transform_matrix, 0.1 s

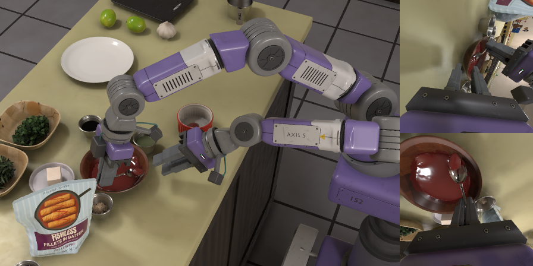R 426 -649 56, 26 -15 -95, 63 78 5, 7. L 332 -552 52, 32 -77 -55, 21 -51 84, 26. Camera 1164 -139 1129, -64 -25 -72, -40 92 3
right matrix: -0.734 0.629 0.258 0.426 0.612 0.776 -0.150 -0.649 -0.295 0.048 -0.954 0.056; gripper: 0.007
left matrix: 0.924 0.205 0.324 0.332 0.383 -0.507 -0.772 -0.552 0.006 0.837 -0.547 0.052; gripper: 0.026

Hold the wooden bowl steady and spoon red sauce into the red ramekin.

right matrix: -0.734 0.629 0.257 0.426 0.612 0.776 -0.150 -0.653 -0.294 0.048 -0.955 0.056; gripper: 0.000
